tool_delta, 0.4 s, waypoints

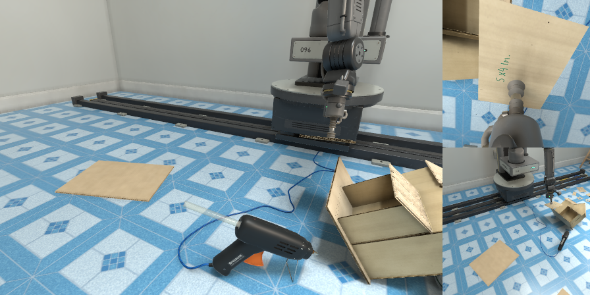R 265 215 567, -12 94 -32, -99 -7 15, 0. Base. Camera 415, 0 39 92, 100 0 0

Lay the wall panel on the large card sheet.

R502584507488530511500 B500500500
